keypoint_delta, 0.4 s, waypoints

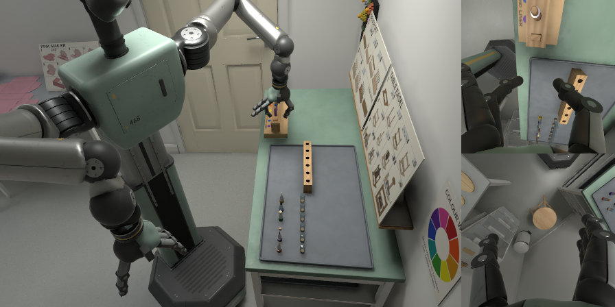R -265 690 361, 0 100 0, 72 0 70, 126, tips 0 -75 145, 23 74 147, 0 74 147, -23 74 147. L 89 931 1148, -7 100 2, 99 7 -14, 47, tips 0 33 145, 23 -101 131, 0 -32 146, -23 -103 129. Base. Camera 1114, -9 70 71, 99 12 0

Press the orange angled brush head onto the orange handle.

R500500500 L486523355505500498496499500t500500500i500498498m500500500r500500500 B500500500
